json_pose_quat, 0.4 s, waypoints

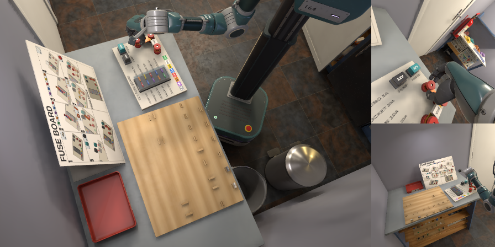R 192 -563 62, -1 0 -100, -43 -90 1, 29, tips 14 25 124, 24 69 125, 6 69 126, -10 43 56, -22 42 51. Base. Camera 796 -244 1045, -32 -2 -95, -31 95 8
{"arm": {"position": [0.192, -0.563, 0.062], "rotation": [0.003, 0.975, -0.223, -0.005], "gripper": 0.029, "thumb": [0.014, 0.025, 0.124], "index": [0.024, 0.069, 0.125], "middle": [0.006, 0.069, 0.126], "ring": [-0.010, 0.043, 0.056], "little": [-0.022, 0.042, 0.051]}, "base": [0.000, 0.000, 0.000]}

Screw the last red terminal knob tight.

{"arm": {"position": [0.190, -0.564, 0.061], "rotation": [0.001, 0.979, 0.206, 0.004], "gripper": 0.037, "thumb": [0.014, 0.021, 0.124], "index": [0.024, 0.072, 0.125], "middle": [0.006, 0.072, 0.126], "ring": [-0.010, 0.041, 0.061], "little": [-0.021, 0.039, 0.058]}, "base": [0.000, 0.000, -0.001]}
